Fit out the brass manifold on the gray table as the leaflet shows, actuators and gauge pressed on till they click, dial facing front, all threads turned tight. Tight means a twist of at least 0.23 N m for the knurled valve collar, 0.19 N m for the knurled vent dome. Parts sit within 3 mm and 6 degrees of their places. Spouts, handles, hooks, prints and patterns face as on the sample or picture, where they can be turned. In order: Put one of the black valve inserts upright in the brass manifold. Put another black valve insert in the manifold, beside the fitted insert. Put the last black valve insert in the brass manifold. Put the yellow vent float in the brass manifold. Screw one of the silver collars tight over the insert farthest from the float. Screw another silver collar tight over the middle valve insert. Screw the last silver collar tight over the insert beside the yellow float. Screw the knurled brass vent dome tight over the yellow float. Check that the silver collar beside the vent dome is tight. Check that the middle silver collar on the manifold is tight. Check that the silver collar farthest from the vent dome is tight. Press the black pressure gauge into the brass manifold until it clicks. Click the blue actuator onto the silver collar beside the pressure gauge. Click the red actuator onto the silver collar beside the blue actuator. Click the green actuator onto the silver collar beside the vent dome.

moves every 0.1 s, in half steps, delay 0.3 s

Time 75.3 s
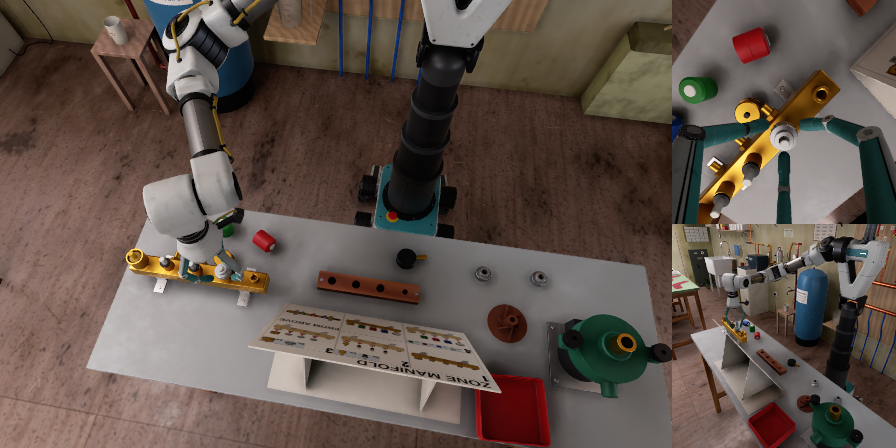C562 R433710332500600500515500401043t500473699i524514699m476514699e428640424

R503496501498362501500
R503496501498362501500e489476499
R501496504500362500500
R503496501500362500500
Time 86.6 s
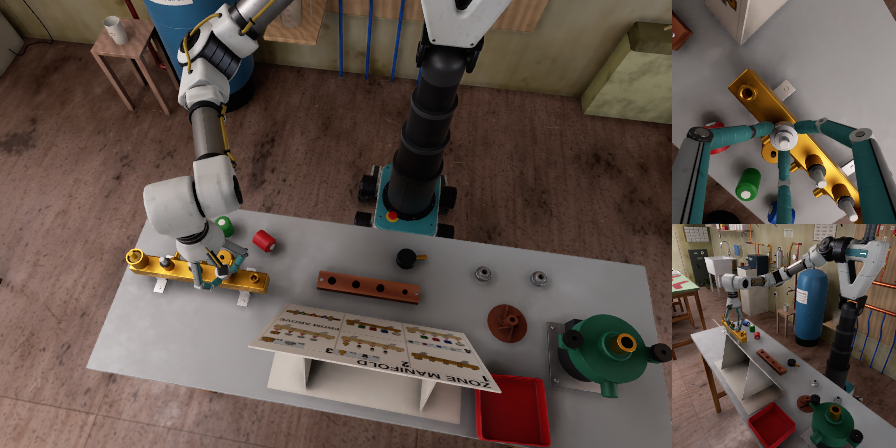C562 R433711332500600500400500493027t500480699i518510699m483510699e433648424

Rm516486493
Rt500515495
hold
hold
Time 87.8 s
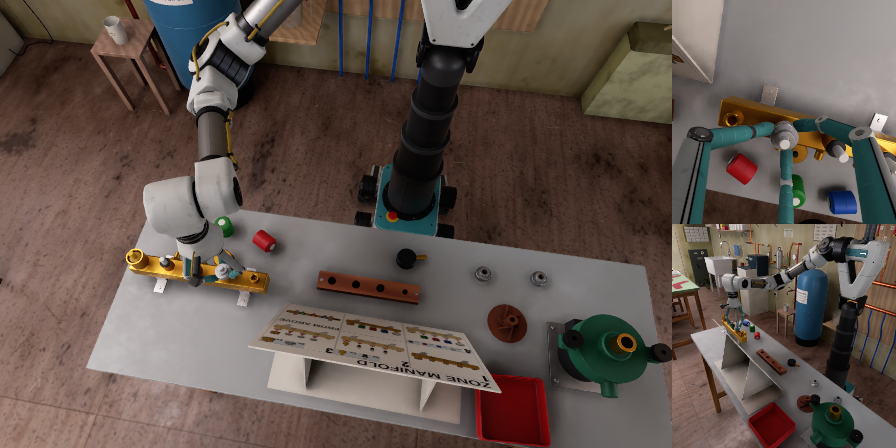C562 R433711332501600500411501546027t500481699i519507699m485512699e437653423

Ri464492486m521474488
Ri466489486m524477488
hold
Rt500514496i480492493m516487494
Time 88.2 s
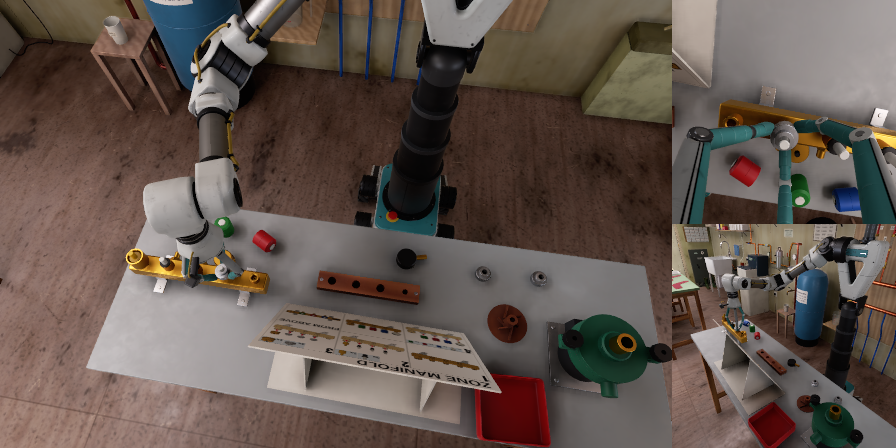C562 R433711332501600500411501545026t500481699i518510699m484511699e438654423

Rt500502499i496499499m503498499
Rt500499500i501500500m499500500
Rt500499500i501501500m499500500
Rt500498500i501501500m498500500
Rt500498500i501502500m498501500
Rt500494500i504504500m495502500
Rt500495500
Ri503502500
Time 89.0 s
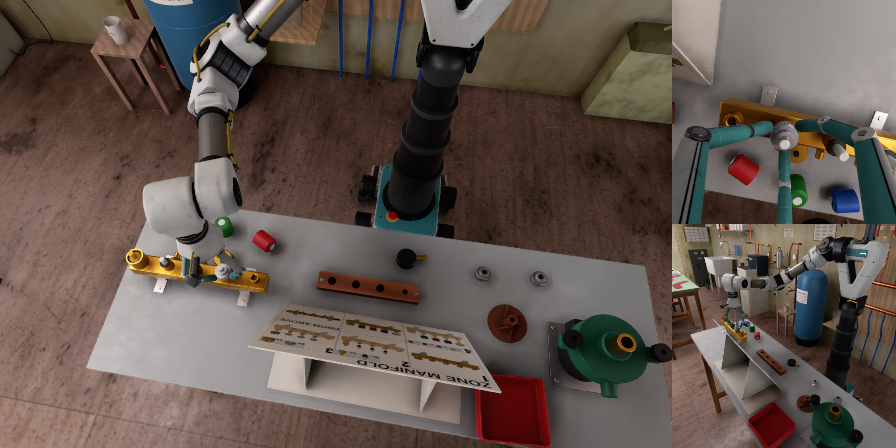C562 R433711332501600500410501544032t500478699i520511700m481512699e437653423

Ri501500500
Rm499500500
hold
R501498502500502500500
hold
R503494501
R503488501
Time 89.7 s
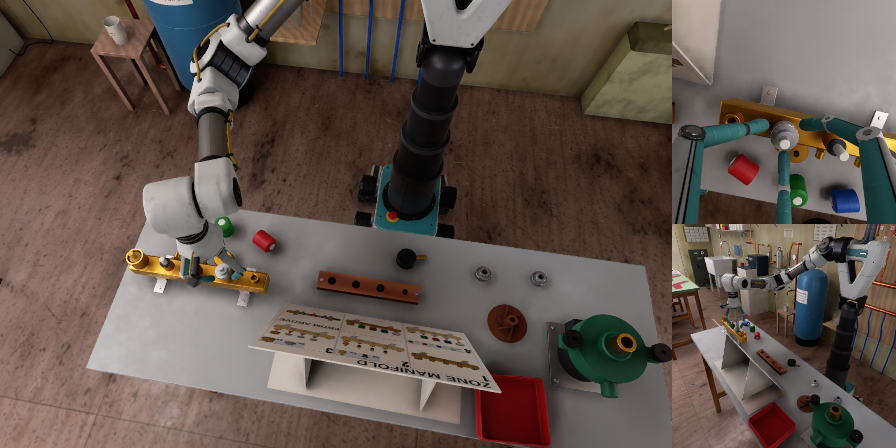C562 R433711332501600500410501545042t500473699i524514700m476514699e437653423

R505476503498500501500
R508460504497496503500e485482505
R514440504493490504500e471466514
R523422505490482508500e462456519
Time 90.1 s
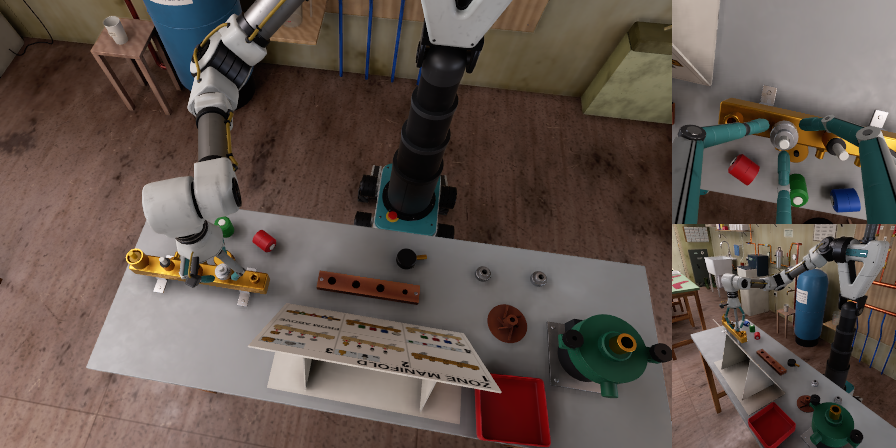C562 R433711332501600500411501545043t500473699i524514700m476514699e437653423

R536412507486476509500t500498501i501501500m498501500
R554414510481470513500
R571426510479464513500m499501500
R590448510479462513500
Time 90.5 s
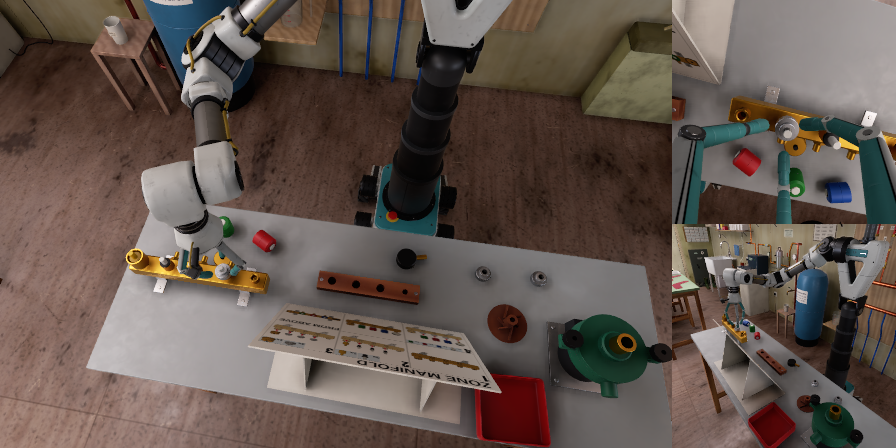C562 R435702332499600497409500541043t500473699i524514700m476514699e433649425

R604466510478462511500
R617484510478462511500
R626492511477460512500
R628498512477460514500e512524511
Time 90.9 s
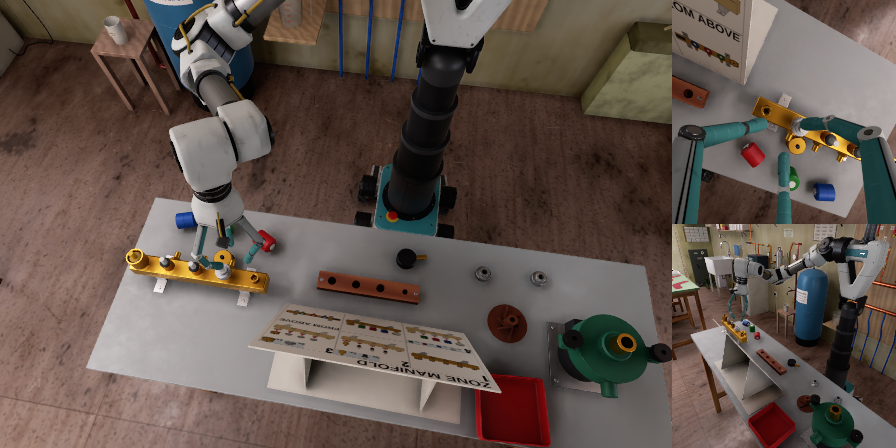C562 R445689333493598484402496522046t500471700i525515700m475515699e430646429

R630500512479460513500e518526503
R632500511483462512500e524528490
R633500509487460511500e530530477
R633498509490460509500
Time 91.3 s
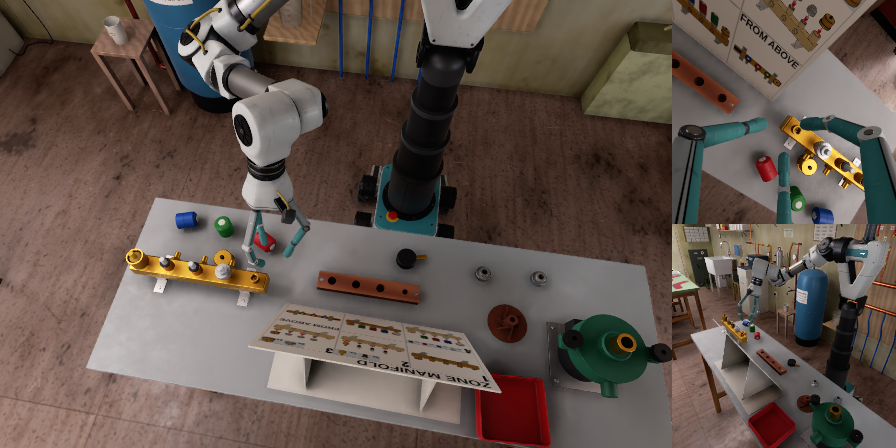C562 R465687333491594468401490499046t500471700i525515700m475515699e432650431

R633498507494458508500
R635498508498458507500
R637498507499458504500
R637498507501458504500e551518439
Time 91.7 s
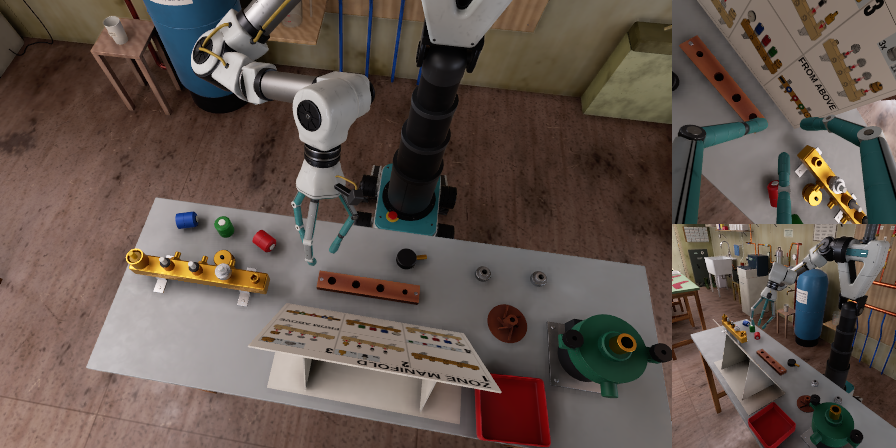C562 R488687334493590458404482477046t500471700i525515700m475515699e438656427

R637498505501458504500e555512436
R638498505504456507500
R638498505507456508500
R638496505509456510500e572490413
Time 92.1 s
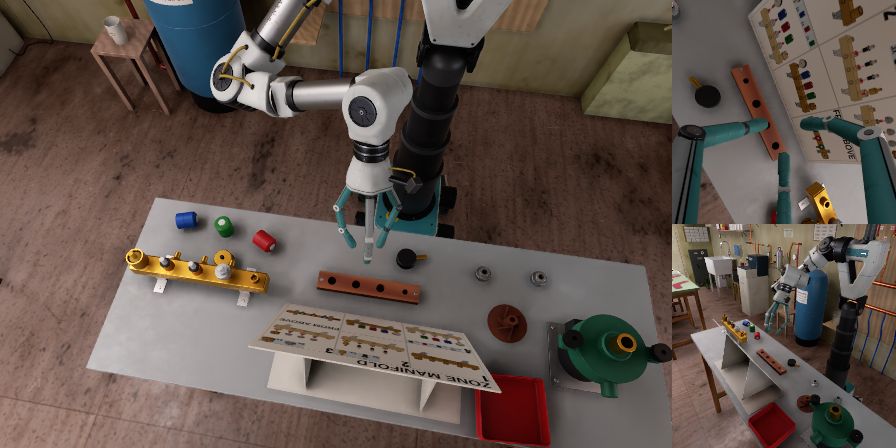C562 R512687335500590456414478454046t500471700i525515700m475515699e448661416

R640496504513458508500e559456398
R640494502516458510500e548422385
R635498502516458510500e552414390
R625508503516458510500e565434411
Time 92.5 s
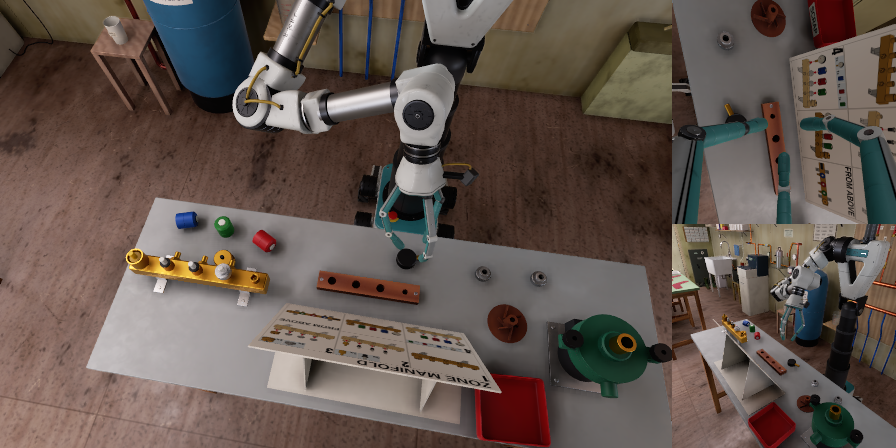C562 R537687336507592460430476432046t500471700i525515700m475515699e461662402

R615522504518458509500
R596540504518458511500
R578562500519458513500
R554586499520460515500
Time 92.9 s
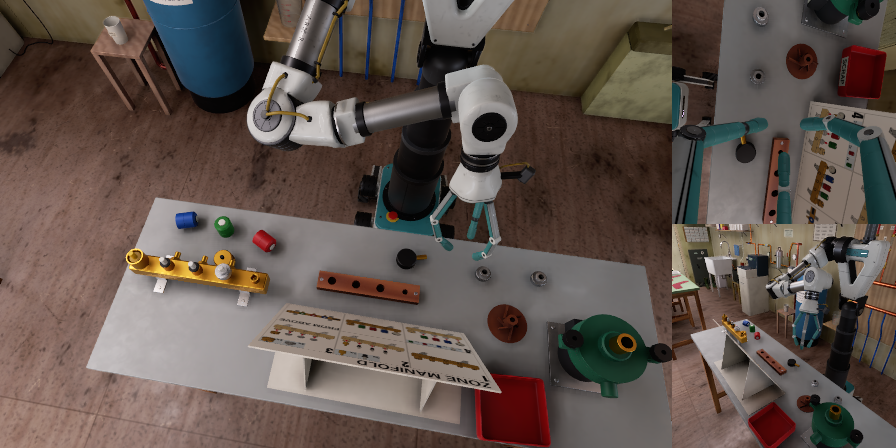C562 R560688336510595471451479415046t500471700i525515700m475515699e472649382

R539600498520462515500
R529608499519464513500
R525604498516468511500
R519590500513474508500e537510496
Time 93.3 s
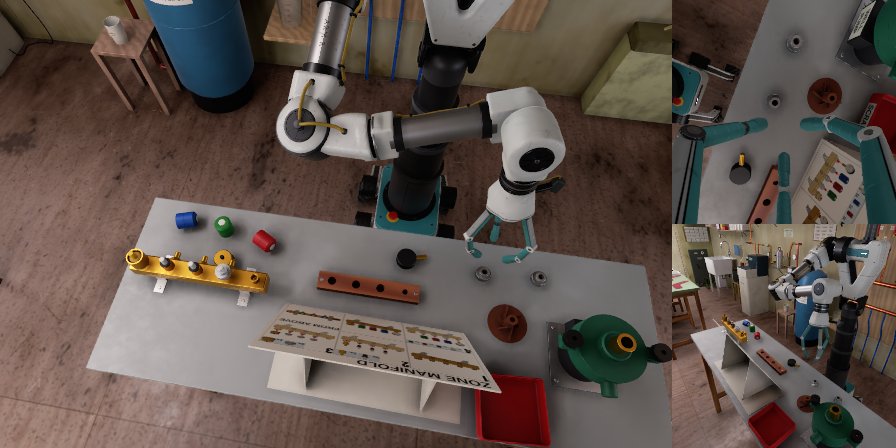C562 R575698337507599485476487404046t500471700i525515700m475515699e485648376

R515572499511482507500e528506497
R509548501
R504528501503494501500
R503512503
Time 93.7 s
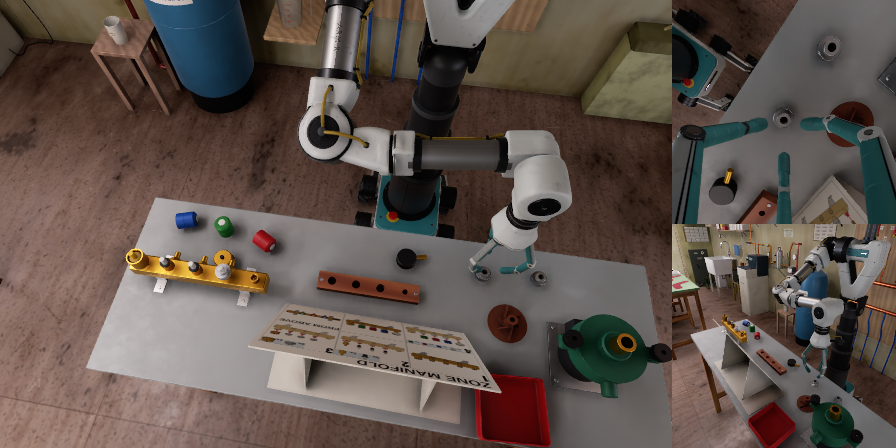C562 R579716337502600497496497400046t500471700i525515700m475515699e494650375

hold
hold
hold
hold
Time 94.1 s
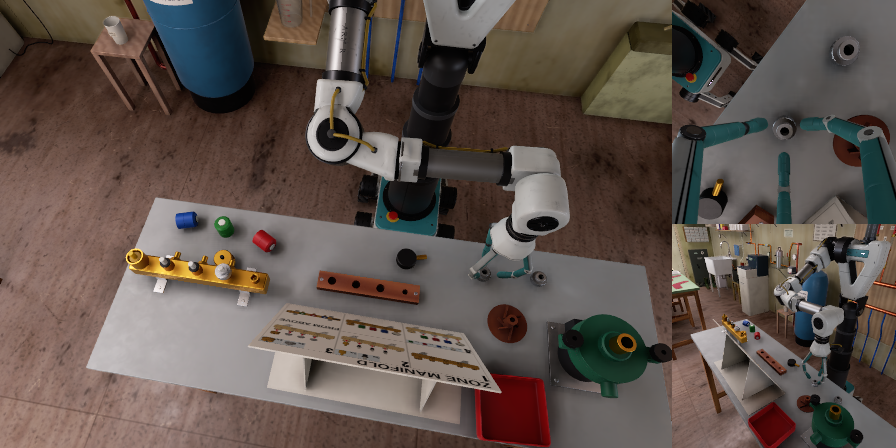C562 R580723337500600500501500400046t500471700i525515700m475515699e496651375

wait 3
R500508500
R500516500
R502528499
R504534499501500502500t500504500i497498500m502499500
R504530499t500506500i495497500m504497500
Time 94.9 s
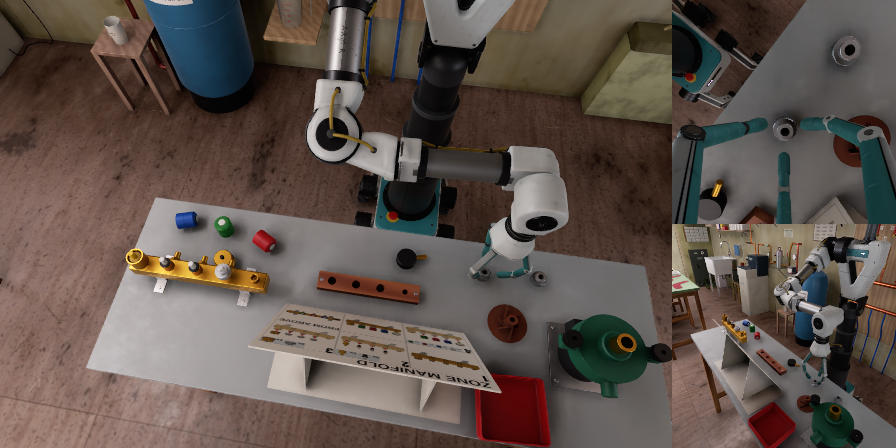C562 R580724337500600500501500400046t500471700i525515700m475515699e496651375

R502522499t500506500
Rt500506500i495497500m504498500
R501504502500502500500t500506500i495497500m504498500
Rt500506500i495497500m504498500
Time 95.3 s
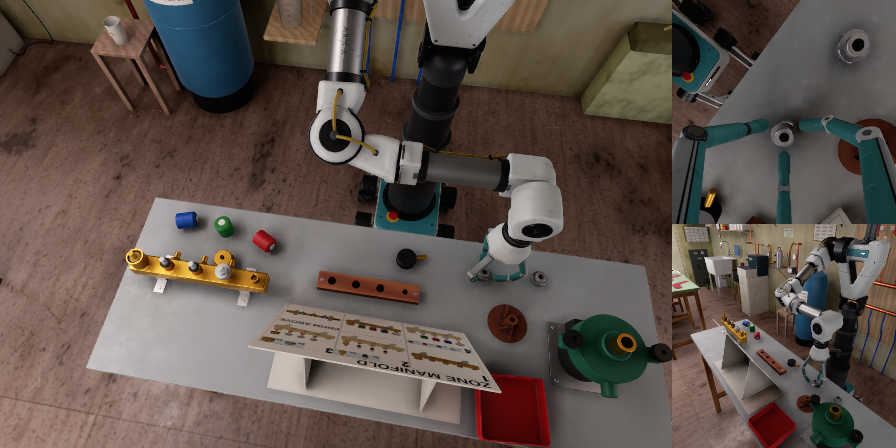C562 R580729337500600500501500400040t500474700i523513700m476514699e497653376

Rt500501499i500499499m504498500
Rt500505498i494496498m505497499
Rt500512496i486491495m513492496
Rt500518495i478487492m519489493
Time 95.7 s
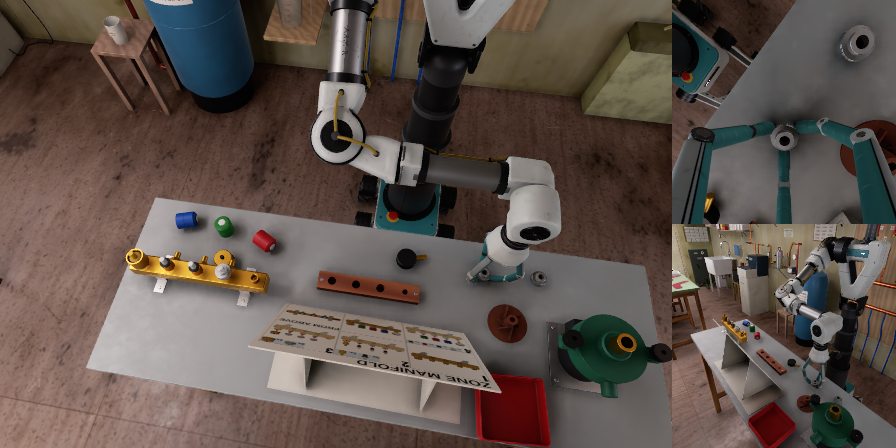C562 R579731337500600500500500400030t500480700i518511700m480511700e497654376

Rt500514496i483489494m516491494
hold
hold
R503492501
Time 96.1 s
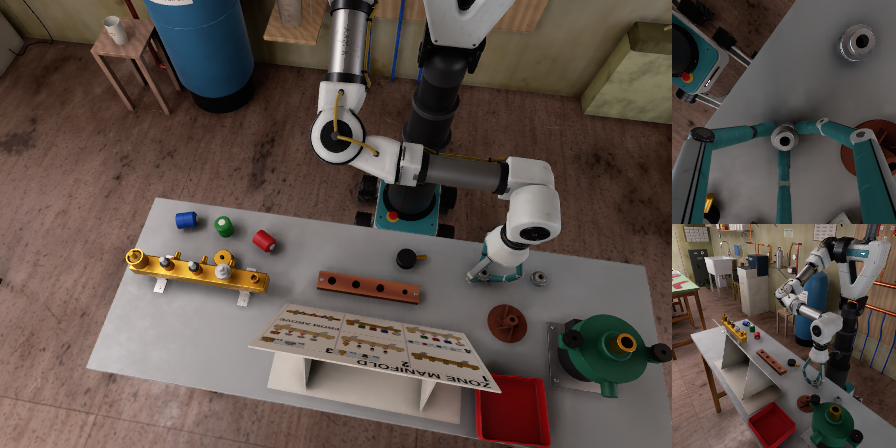C562 R579731337499600500500500400027t500482699i517511700m482511700e497654376

R501484502
R495472504497498499500
R485466507495494497500
R468462511492488496500
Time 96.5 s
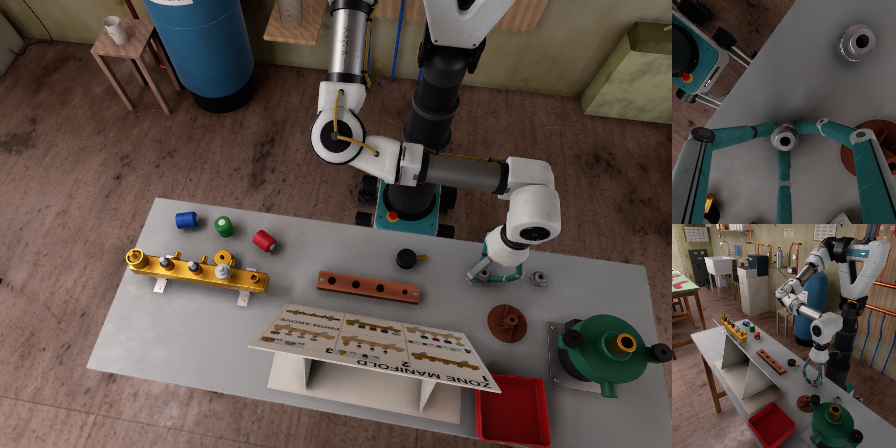C562 R579731337499600500500500400027t500482699i518511700m482511699e497654376

R451462516489480497500t500515495i481488492m518489493
R429468521484472497500t500516495i478486492m520488492e403482519
R414476526480466496500t500518494i476485491m522487491e385480529
R404480528479462499500
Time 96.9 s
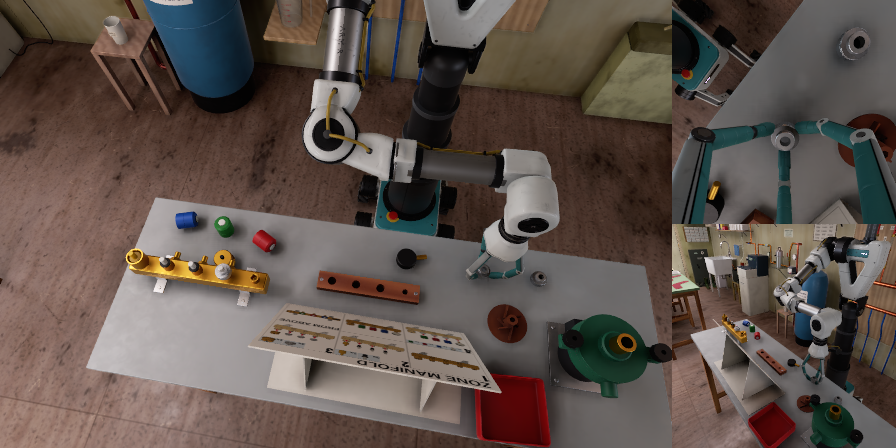C562 R577726338501600498503498400027t500482699i518511700m482511699e493652376

R402482528477460501500
R401480526477460506500i477485490
R401480526478460509500
R403478524478460511500e398460555
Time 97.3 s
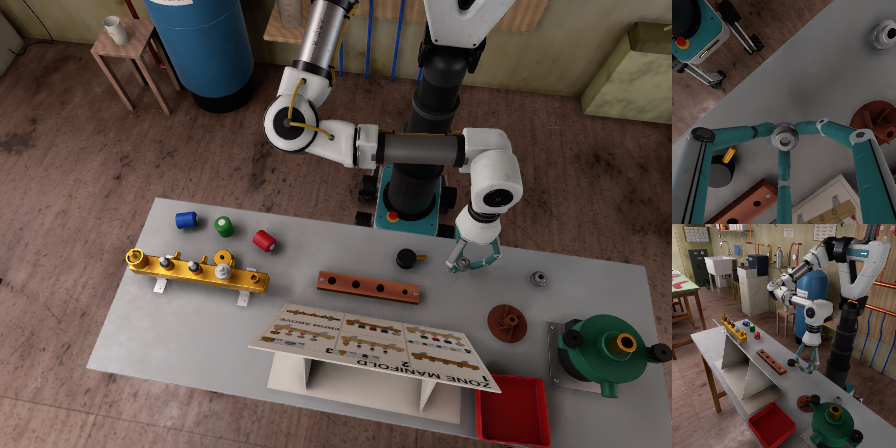C562 R563721341504599487522486403027t500482699i517511700m482511699e474649381

R403476524477460514500e401456558
R402476522477462514500e404454565
R400478522478462516500e408456572
R399478521481462519500e415452574
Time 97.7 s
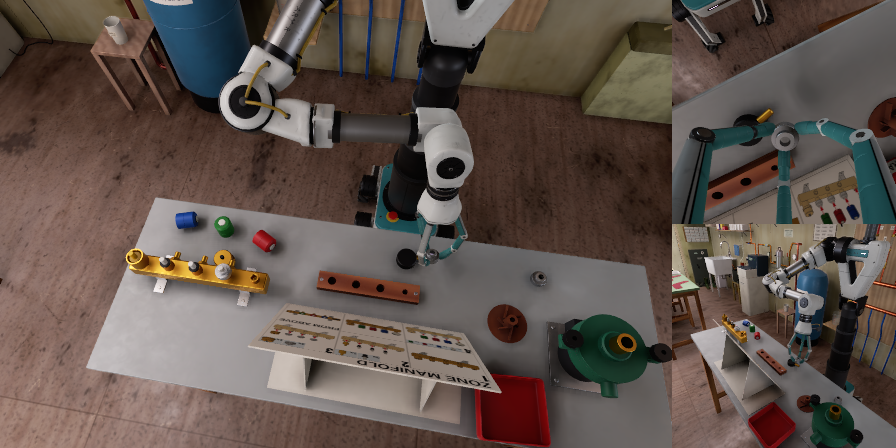C562 R545717344505597475545475414027t500482699i517511700m482511699e455644390

R400476516484462522500
R399476512489464525500
R399476506494464527500
R398476504497464528500
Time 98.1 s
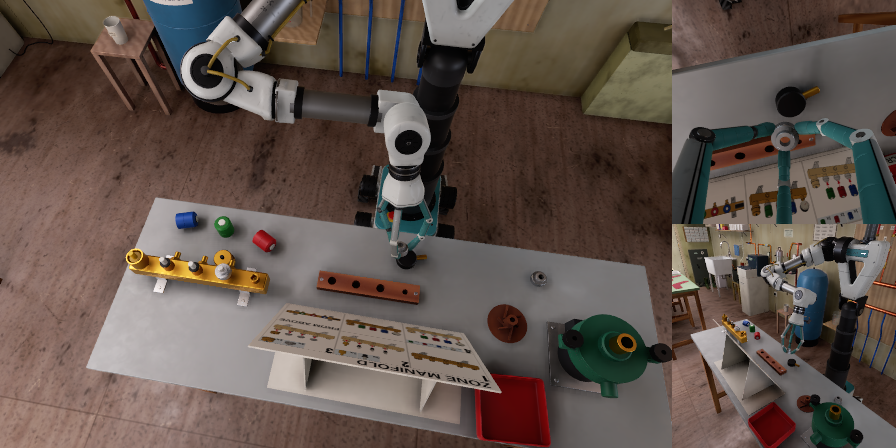C562 R527714347504593463566470432027t500482699i517511700m482511699e439637402

R399474500499464530500
R397474500502464531500t500512497i484489494m516491494e453438562
R399474500504464530500e461442559
R398476498506464530500e462442563
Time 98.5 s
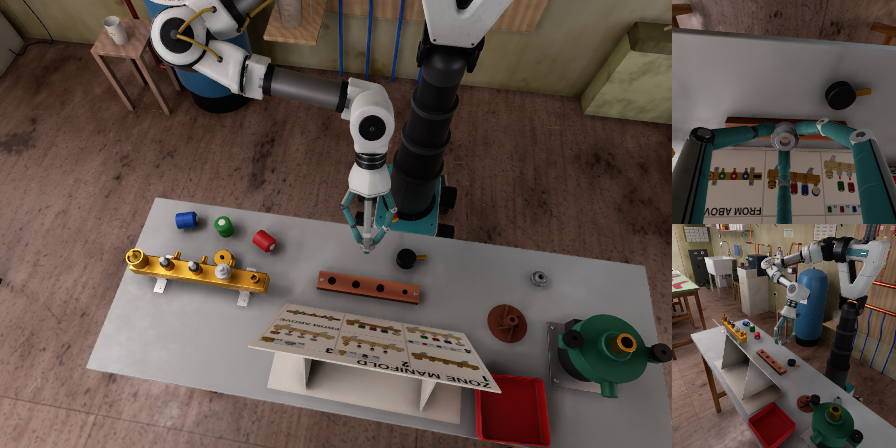C562 R509710348499591458584478450027t500482699i517511700m482511699e428627413

R398476496507462529500t500513496
R396476492511462526500
R397474488514462523500
R398474483519462519500t500515495i481488493m518490493
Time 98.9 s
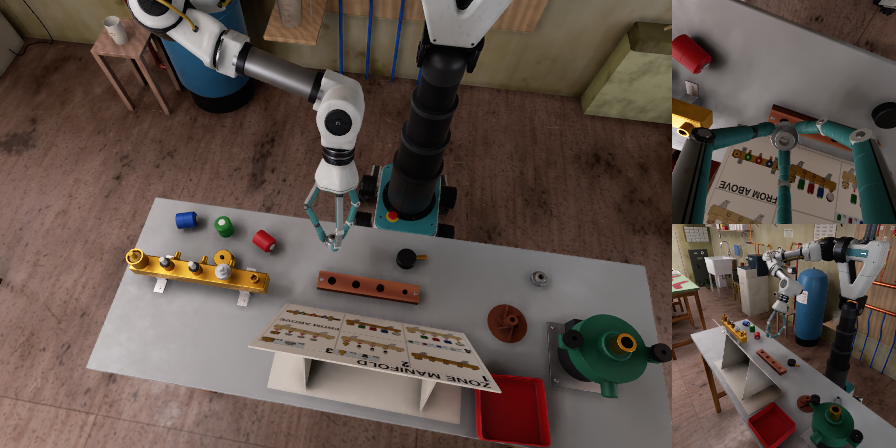C562 R490705348492591459595495470027t500481700i518511700m482511699e421618423

R398474479522462516500t500517495i479487492m520488492
R398474479523460513500t500518494i476486491m523487491
R398474477523460511500i476486490
R400474476522460510500
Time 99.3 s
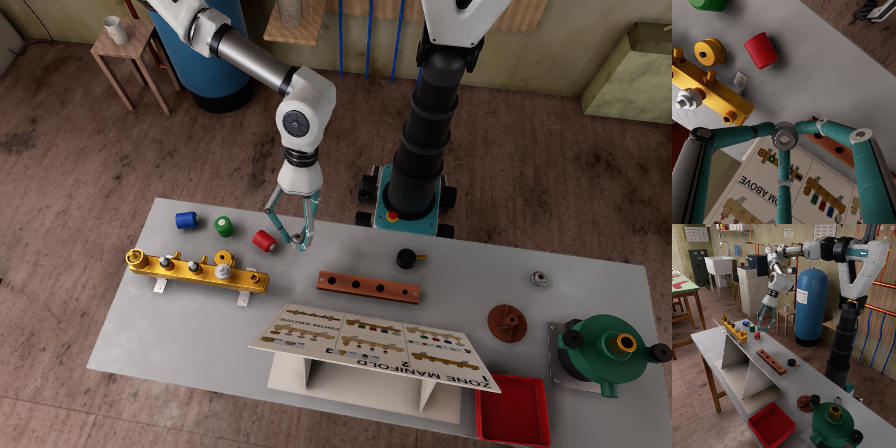C562 R471702346488592464599510493027t500481700i518511700m482511699e417610433

R398476477524460509500
R400478476523460507500e501476489
R400484476524458503500e503480482
R400492476523458499500e505482475
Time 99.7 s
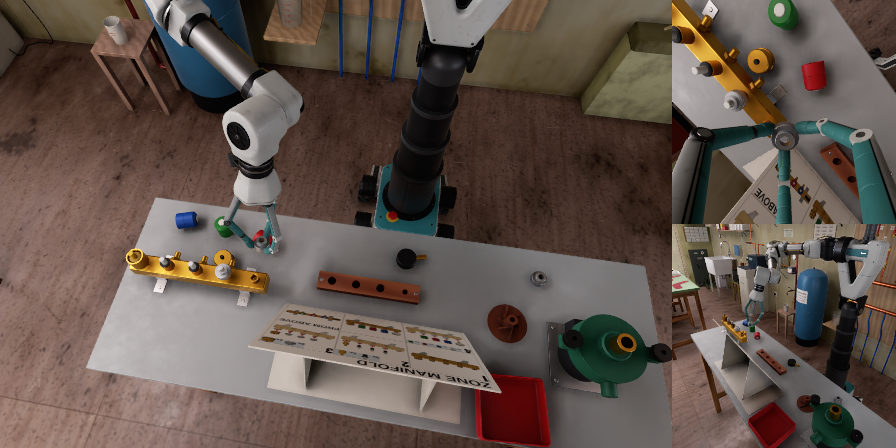C562 R453698342489596474597516518027t500482699i517511700m482511699e416604437

R401498476524460496500
R410506475522462495500
R423512477517466494500
R439518482513474494500
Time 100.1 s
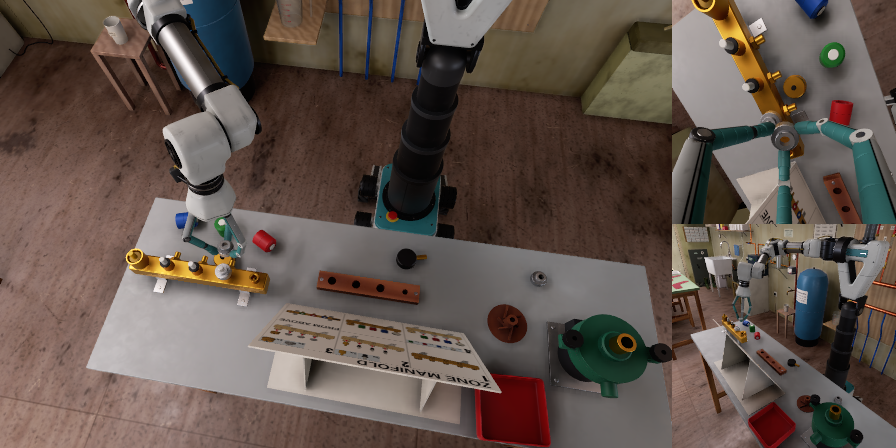C562 R435696339493599487589513544027t500482699i517511700m482511699e416601434

R456520489509482495500t500512497i484489494m516491494
R477518495506490498500
R491514499
R498506501501498502500t500513496i483490494
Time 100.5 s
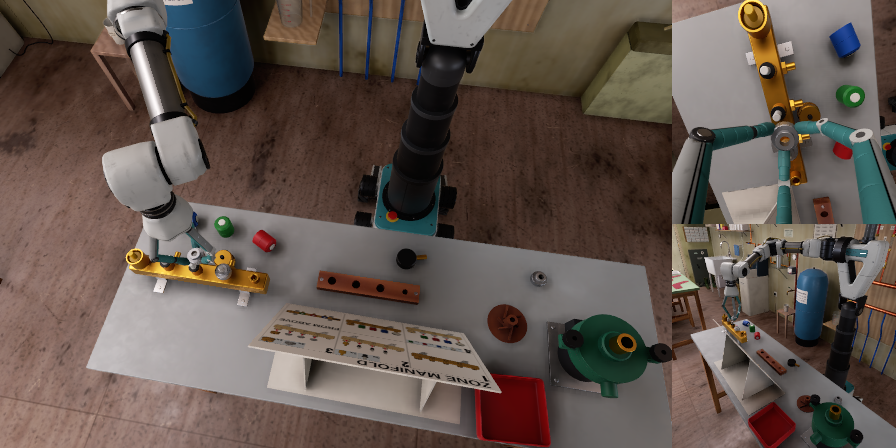C562 R420699335499600497578503562027t500482699i517511700m482511699e418600426

R501500502
hold
hold
hold
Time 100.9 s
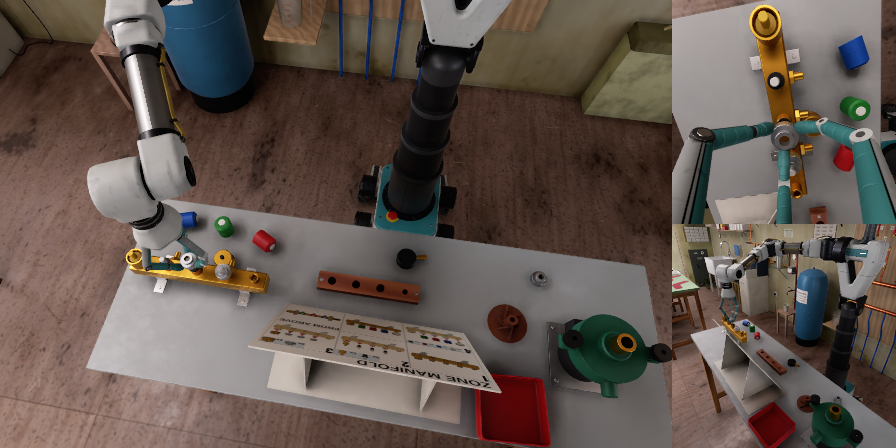C562 R417702335500600500575500566027t500481700i518510700m482511699e419601423

hold
hold
R505496503
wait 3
R503496501499466498500
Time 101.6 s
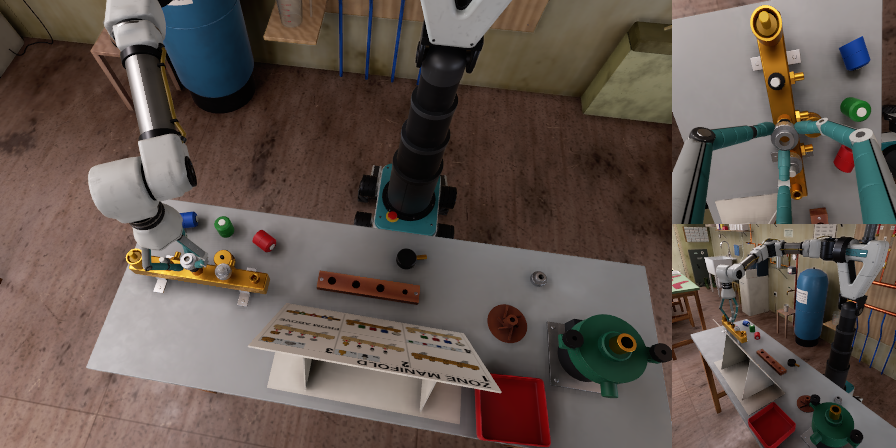C562 R417702334500600500575500566027t500481700i518511700m482511699e419601423

R503496501499432498500e501496497
R501496502500406500500
R503496501500400500500i482489493m517490493
R503496503500400500500t500515495i480488492m519488492
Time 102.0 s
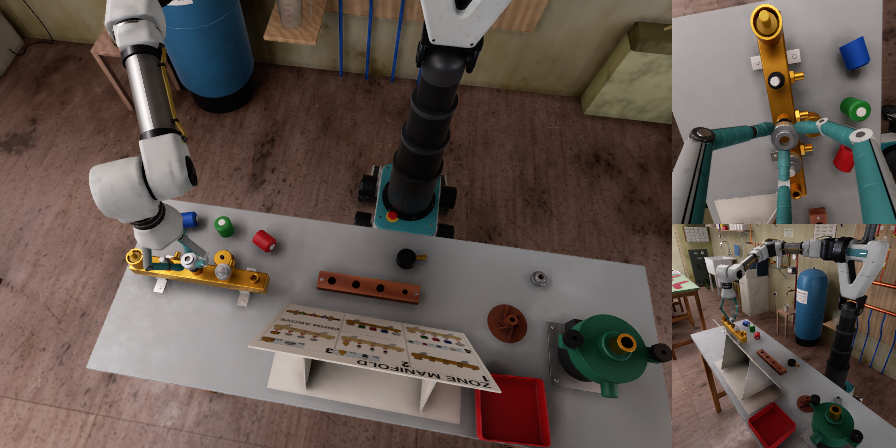C562 R417702334500600500573500569027t500481700i518511700m482511699e419601423

R503498503500404500500t500517494i478487491m522487491
R503500503498432501500t500518494i477486491m523487491
R503506501m523487490
R503512501t500515495i480488492m519489492
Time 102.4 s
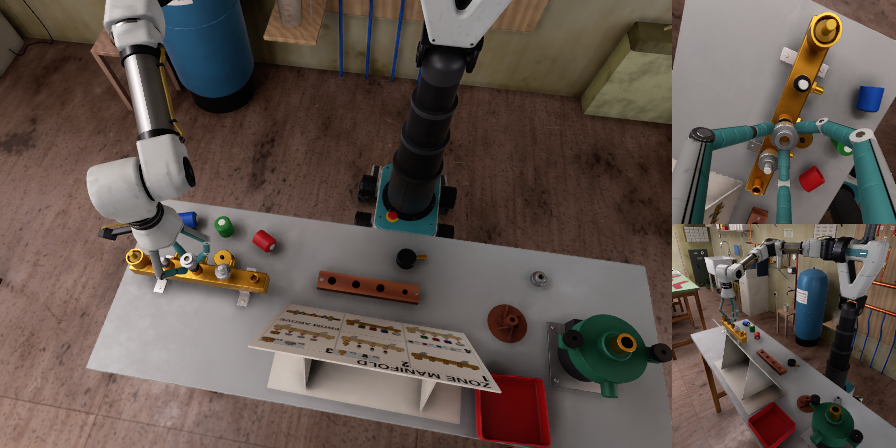C562 R417702334501600500523500597027t500481700i517511700m482510699e419601423

R503518501t500512497i483490494m516490494
R504520501e504504488
R504522501
R504520501i484489494m517491494
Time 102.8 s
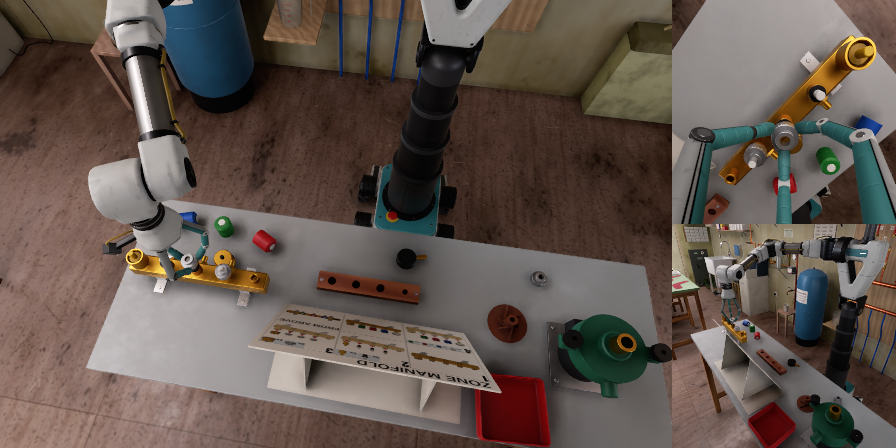C562 R417703334501600500493500600027t500482699i517511700m482510699e419602423

R503522503
R503516503
R503512503
R503504501
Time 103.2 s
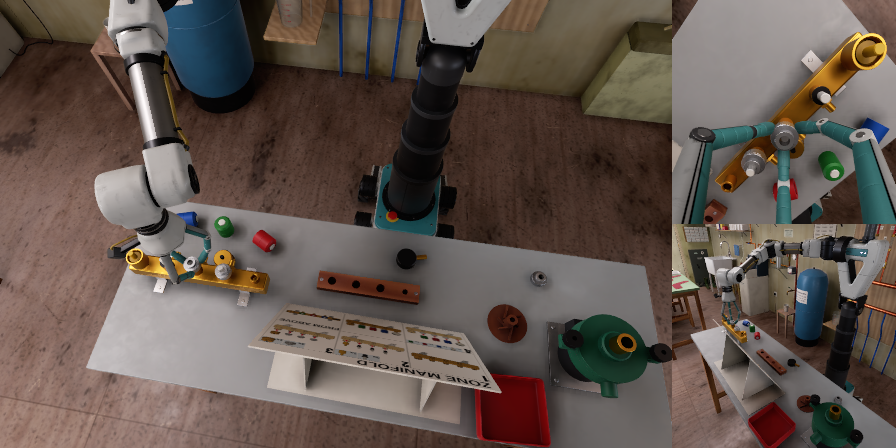C562 R417707334501600500493500600027t500481700i518511700m482510699e420603422

Rt500514495i482490493m517490493
Rt500515495i479488492m519488492
Rt500517494i477487491m521487491
Ri476485491m523486491
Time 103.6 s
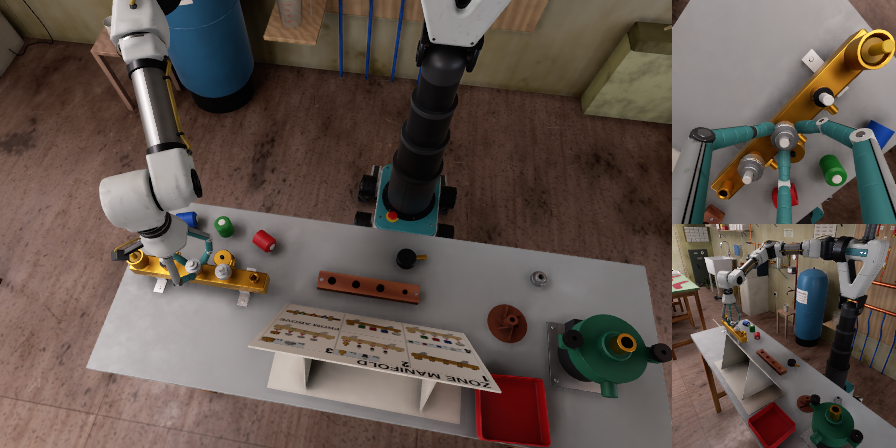C562 R417710334500600500494500600027t500481700i518510700m482511699e420604421

R503500503500508500500
R503500503500546500500i476486491
R503498503502590499500
R503498503502622499500e501502497
R503498503500634500500
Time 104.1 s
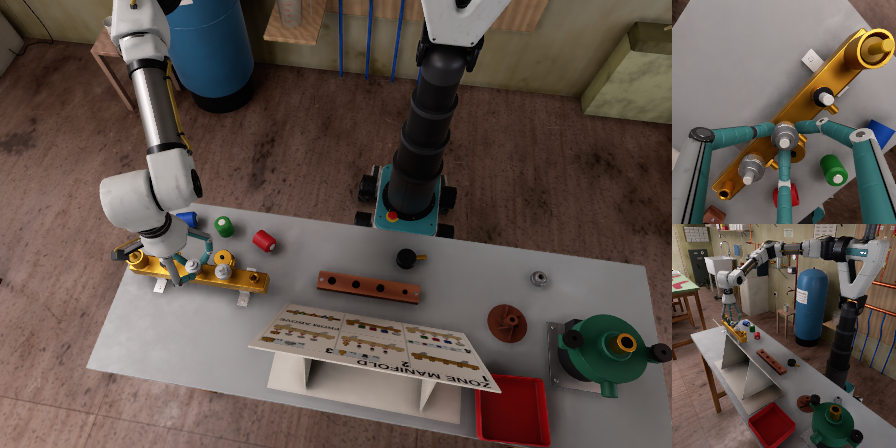C562 R417710334500600500496500600027t500482699i518510700m483511699e420604421

R503498503500638500500e501496496
R503498503500638500500
R503498503499638498500
R505498503500638500500
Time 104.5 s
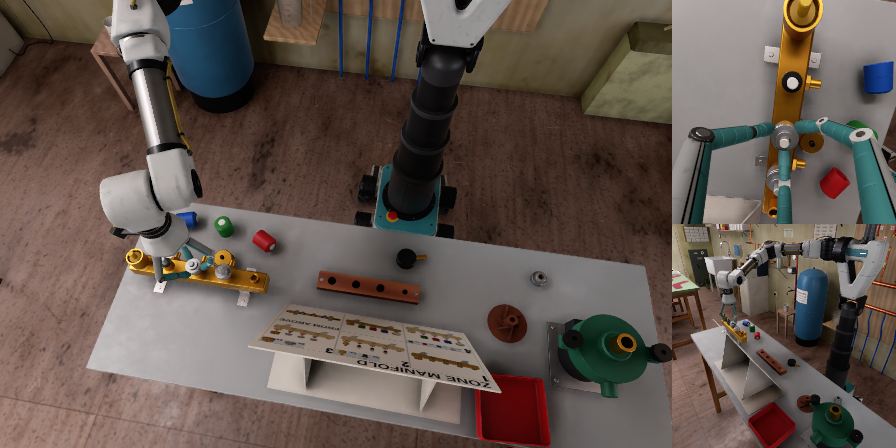C562 R417710334500600500562500579027t500481699i518510700m483511699e420604421

R503498503500638500500t501518495i475488490m521486491e501504497
R505498503500638500500
R504498501500638500500
R504498501499638498500e501500497
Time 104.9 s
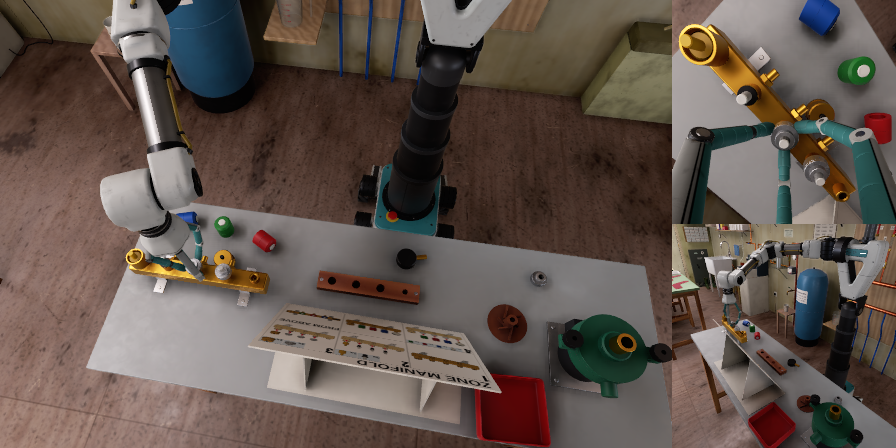C562 R417710335500600499600500507027t500481699i518510699m483510699e420604422

R503498501499638498500
R503498501500636500500
R503498501500636500500
R503498501500638500500t501518494i477487491m523488491e501502497
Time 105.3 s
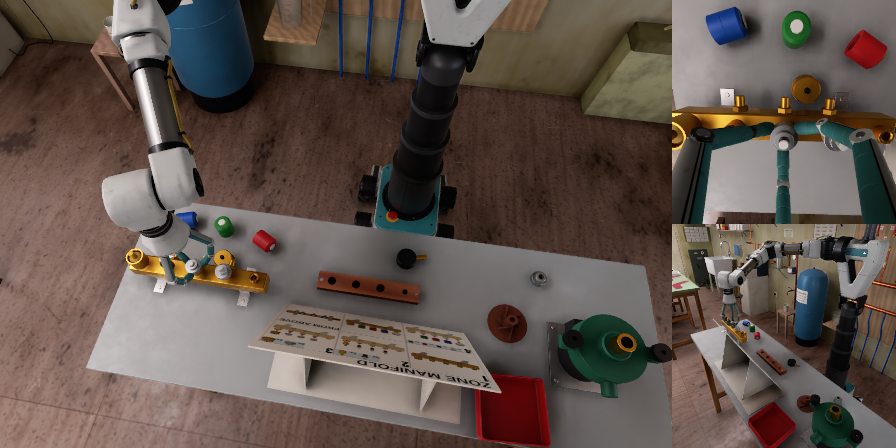C562 R417710335500600500573500431027t500481699i517510699m482509699e420604421

R503498501500638500500
R503498501500638500500
R502498499500638500500t501515496i480489493m519489493e503500495
R503498501500638500500t501513497i483490494m517491494
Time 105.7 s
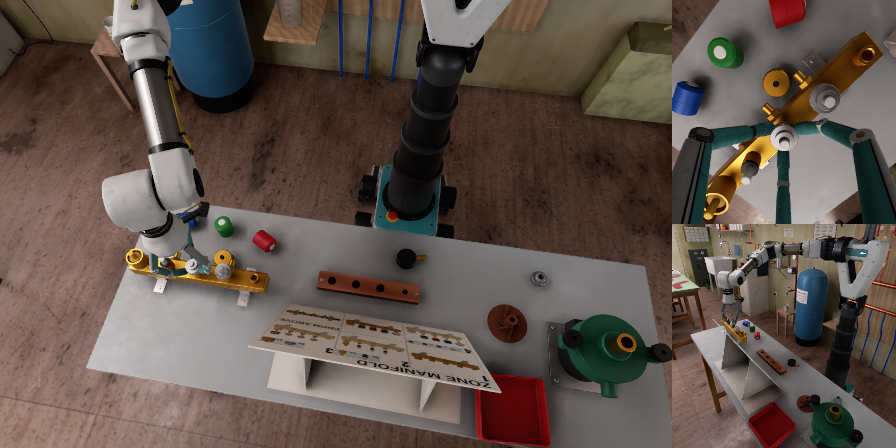C562 R417710335500600500499500400027t500481699i517510699m482510699e420605421

R503498501500638500500t501515496i480489493m519489493
R503498501500638500500t501518494i478488491m521488491
R501498502500638500500t501516495i480489492m519489492e501500497
R501498502500638500500t501517494i478487491m521488491
